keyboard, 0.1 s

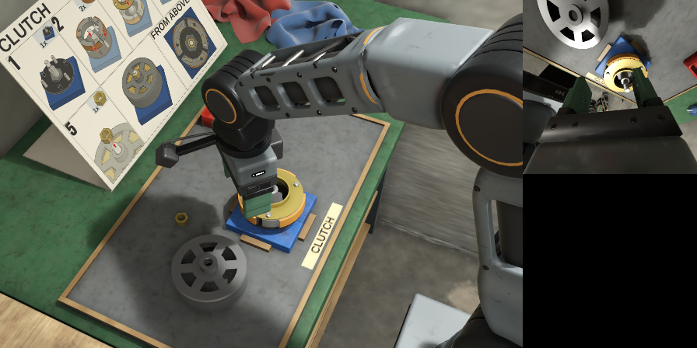R -33 677 521, 0 100 1, -37 -1 93, 66. Base. Camera 822, -1 78 63, 100 2 0

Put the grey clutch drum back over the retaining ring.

> a16 f4 s19 x24
